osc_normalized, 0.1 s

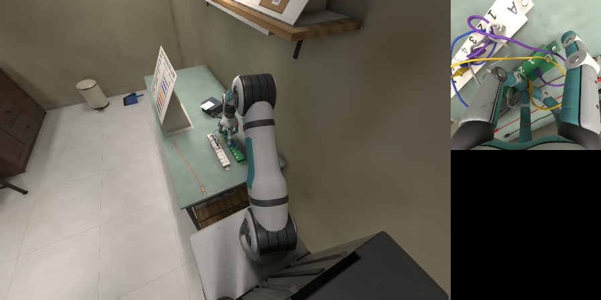R 649 -166 52, 3 2 -100, -9 -100 -2, 3, tips 0 -9 132, 89 -29 145, 6 11 134, -4 4 129, -89 -29 145. Base. Head -25 51. Camera 12 154 780, 57 -27 -78, -42 -91 0

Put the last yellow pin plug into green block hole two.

[-0.029, 0.016, -0.006, 0.000, 0.000, 0.000, 1.00, 0.000, 0.000, 0.000, 0.000, 0.000, 0.000, 0.000, 0.000, 0.000, 0.000, 0.000, 0.000, 0.000, 0.000, 0.000, 0.000, 0.000, 0.000, 0.000, 0.000]
